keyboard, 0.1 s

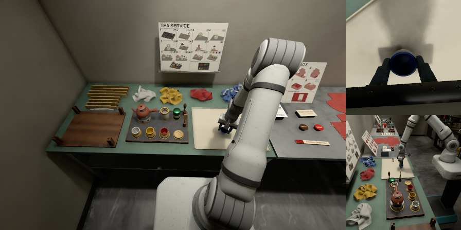R 327 757 488, 0 100 -1, -89 0 45, 48. Base. Camera 806, 0 78 63, 100 0 0

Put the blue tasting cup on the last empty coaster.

> a19 r7 s1 x8
